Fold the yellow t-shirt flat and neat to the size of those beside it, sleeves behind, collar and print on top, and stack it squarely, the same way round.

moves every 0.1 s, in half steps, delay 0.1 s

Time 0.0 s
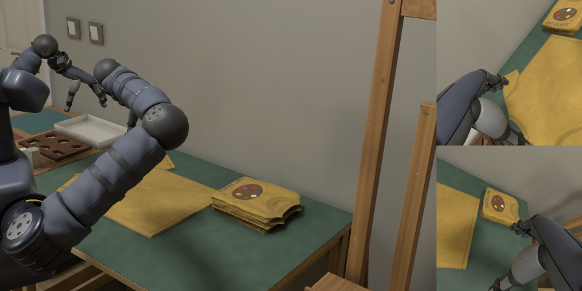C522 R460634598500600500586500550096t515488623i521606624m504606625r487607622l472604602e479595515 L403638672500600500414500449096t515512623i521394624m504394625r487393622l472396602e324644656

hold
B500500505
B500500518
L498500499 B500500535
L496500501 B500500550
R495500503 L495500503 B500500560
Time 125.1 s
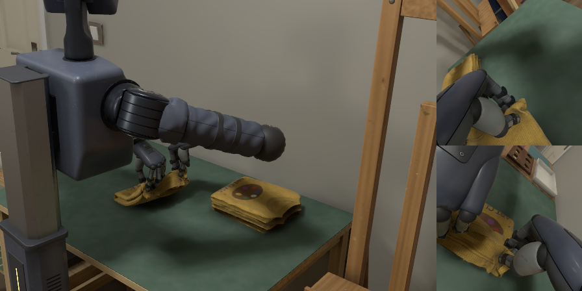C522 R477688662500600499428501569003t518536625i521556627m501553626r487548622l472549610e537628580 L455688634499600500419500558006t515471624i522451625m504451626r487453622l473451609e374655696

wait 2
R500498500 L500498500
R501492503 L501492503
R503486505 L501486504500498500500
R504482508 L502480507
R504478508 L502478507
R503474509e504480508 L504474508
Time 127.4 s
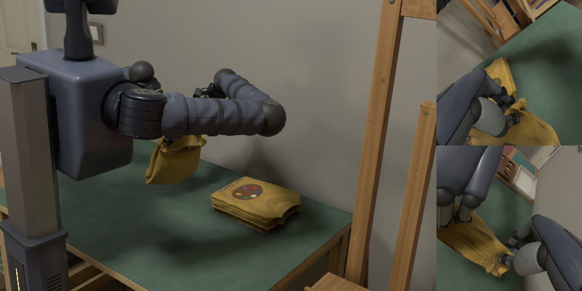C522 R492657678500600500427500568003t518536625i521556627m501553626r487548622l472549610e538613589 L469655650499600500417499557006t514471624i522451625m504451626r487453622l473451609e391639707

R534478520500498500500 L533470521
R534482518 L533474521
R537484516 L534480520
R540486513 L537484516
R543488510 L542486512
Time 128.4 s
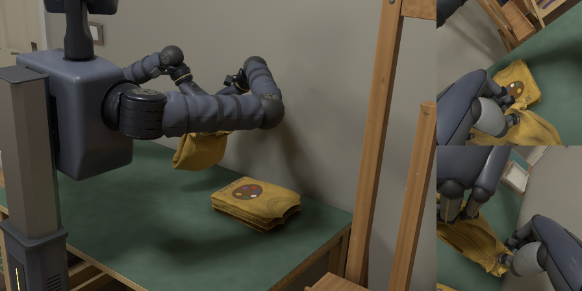C522 R514650683499600500426500567003t518536625i521556627m501553626r487548622l472549610e537611591 L492646657499600500418499557006t514471624i522451625m504451626r487453622l473451609e411633705

R532500487 L533496490
R528500486e507494485 L530500487
R526500485 L527502483
R524502485 L524502485
R522504484 L523502487
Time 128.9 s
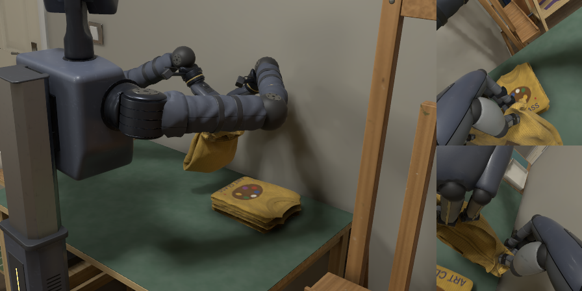C522 R522651679499600500426500567003t518536625i521556627m501553626r487548622l472549610e539610587 L500646654500600500418499557006t514471624i522451625m504451626r487453622l473451609e418632702

R521502488 L521502486
R516502489 L517502487
R512502489 L513502487
R506500494 L508500494
hold
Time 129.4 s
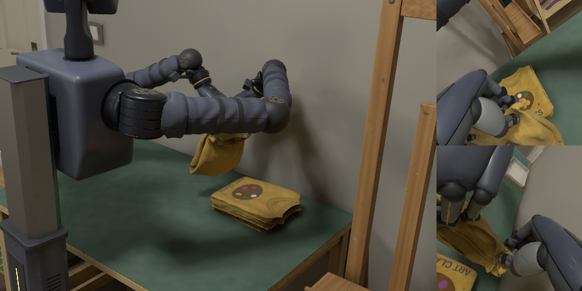C522 R526651677499600500426500567003t518536625i521556627m501553626r487548622l472549610e540611585 L504647650500600500418500557006t514471624i522451625m504451626r487453622l473451609e423632700

R500500500
hold
hold
hold
hold
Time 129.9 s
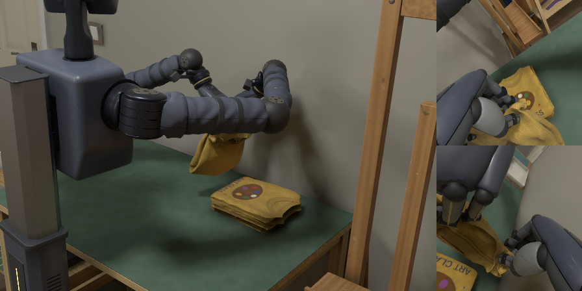C522 R526651677499600500426500567003t518536625i521556627m501553626r487548622l472549610e540611585 L504646651500600500418500557006t514471624i522451625m504451626r487453622l473451609e423632700

hold
hold
R503500497 L504500495
R507502492 L508502490
R510504489 L511504487
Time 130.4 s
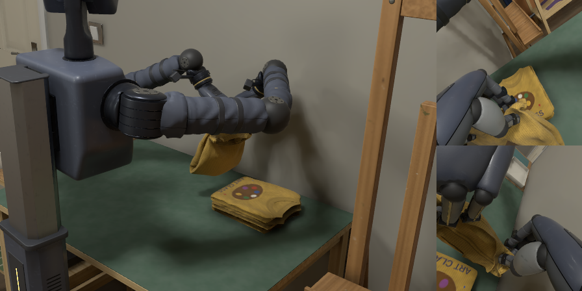C522 R527652676500600500426500568003t518536625i521556627m501553626r487548622l472549610e540611584 L506647649500600500418500557006t514471624i522451625m504451626r487453622l473451609e424632699

R512504489 L513506487
R513506487 L513506485
R513508485 L514508484
R513508485 L516508484
R516508484501502498500 L518510483
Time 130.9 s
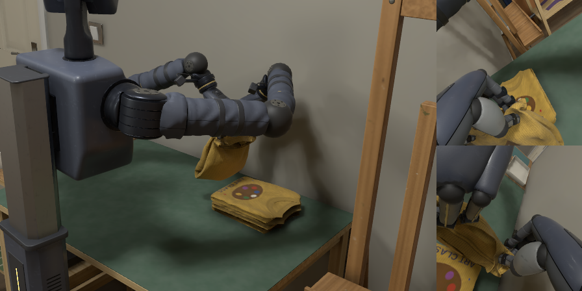C522 R531654672500600500426500568003t518536625i521556627m501553626r487548622l472549610e541612581 L510649645500600500418500557006t515471624i522451625m504451626r487453622l473451609e428632697

R516510484 L519512481
R518512485 L519514481
R518514485 L519516481
R518516483e504502487 L518518483
R516520482500498500500e504502487 L518520483
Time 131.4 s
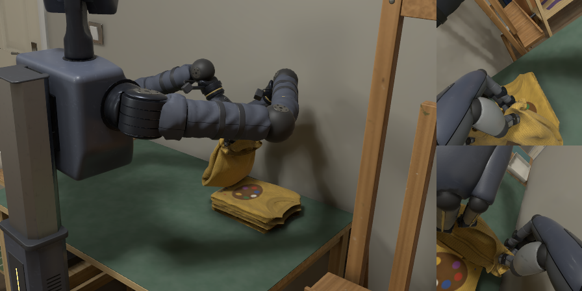C522 R535657668500600500427500568003t518536625i521556627m501553626r487548622l472549610e542614577 L515653641500600500418500557006t515471624i522451625m504451626r487453622l473451609e432634692

R516522484 L518524483500498500500
R518522485 L519526481
R518522485500498500500 L521526482500498500500
R518522483 L521524480
R520522484 L521524480501498498500
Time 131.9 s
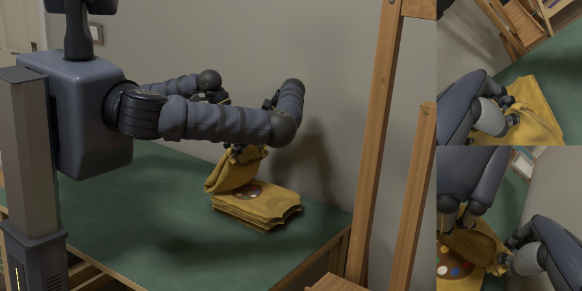C522 R540663663500600500425500566003t518536625i521556627m501553626r487548622l472549610e543616573 L520660636499600500417499556006t514471624i522451625m504451626r487453622l473451609e436636687

R521522482 L523522480
R521520482500498500500 L524522478500498500500
R521520482 L524524478
R521522482 L524524478
R521522482 L523522480500498500500e515490488
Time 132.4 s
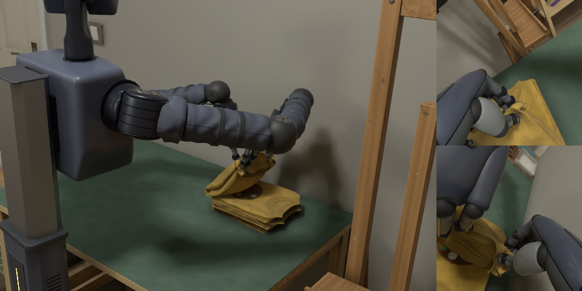C522 R546669658500600500425500566003t518536625i521556627m501553626r487548622l472549610e543619570 L527667630500600500416499554006t514471624i522451625m504451626r487453622l473451609e441638681

R520522484 L521524482e514480496
R518522485500498500500 L518526483e514480496
R516524484 L518528483498498499500e515482494
R518524485 L518526485499496497500e515482494
R515526486 L518528485501496498500e515482492
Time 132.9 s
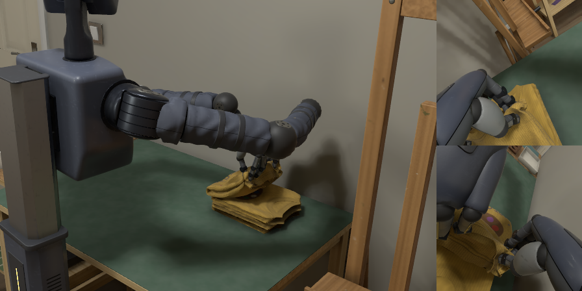C522 R552676654500600500424500565003t518536625i521556627m501553626r487548622l472549610e543622569 L533674625500600500415500553006t514471624i522451625m504451626r487453622l473451609e445633680

R513524487499498497500 L515528486e516484490
R512524489 L513528487500498500500e514486490
R511524491500498500500 L509526490e510496489
R509524492 L509526492500498500500e506504487
R506522494 L509526492e502512486
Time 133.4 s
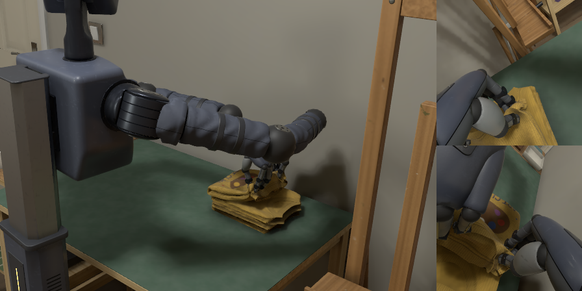C522 R555683651500600500423500564003t518536625i521556627m501553626r487548622l472549610e542624569 L536682622500600500414500551006t514471624i522451625m504451626r487453622l473451609e448631677

R506522496 L506524494500498500500e502514486
R506522496 L504524495e502512488
R503520497 L505522497500498500500
R503518497 L503522497
R503516497 L503520497
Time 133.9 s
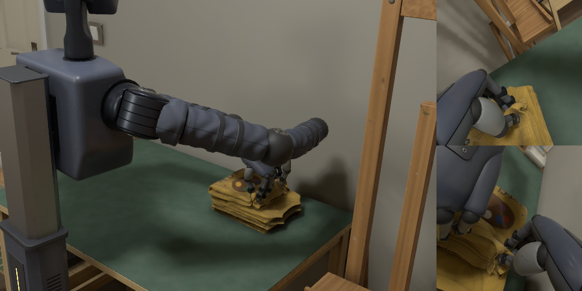C522 R556689650500600500423500564003t518536625i521556627m501553626r487548622l472549610e541627569 L538688621500600500413500550006t514471624i522451625m504451626r487453622l473451609e449634673

R503514499 L503516497
R503512499 L501512498500498500500
L500508500
R500504500 L500504500
hold
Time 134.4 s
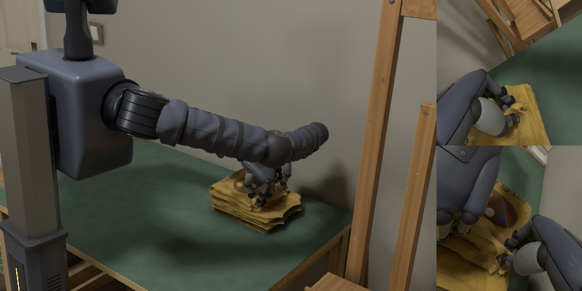C522 R557691650500600500423500564003t518536625i521556627m501553626r487548622l472549610e540628570 L538691620500600500413500549006t514471624i522451625m504451626r487453622l473451609e449635672

hold
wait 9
R503500499 L503502499
R505500497t502534483i499481491m504494495r500506500l498506501 L503502497500502500500t505466486i498515492m500506495r499493501l498494501
R506502496t498506496i500506499m502510499r499517501l497518502 L504502495t502491497i499492500m499486499r499482502l497482502
R506502496t497481500i499520499m502522500r498532501l498528500 L506500496t501512500i500474500m500475500r499474501l499470500
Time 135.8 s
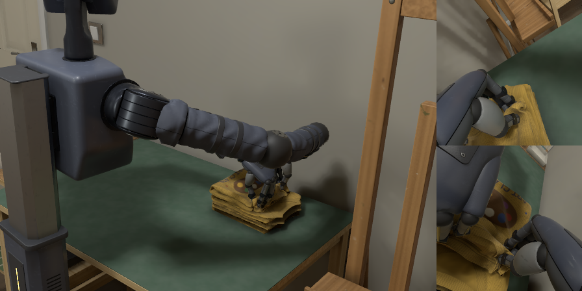C522 R557691649500600500423500564006t519537624i523558627m503557626r487555623l470556611e541628570 L539691620500600500413500550008t514469623i520446626m503446626r486446623l471444611e449635671

R506502496t496474500i498519499m501518499r500523499l501523499 L505500497t501518501i501475500m501472500r500475500l501478499
R506502496t497473500i498521498m501519499r502512498 L505500497t501522501i501475498m501480499r502485498
R506500496t499489500i500511499m501509500r502505498l502508499 L503502497500502500500i500490499m500491499r501491499l502493499
R506500496t500499500i500504499 L503502497t500503500i500498499m500499499
R506500496i501499500r500503500l501503499 L505500497t500498500i500502500m500501500r500498500
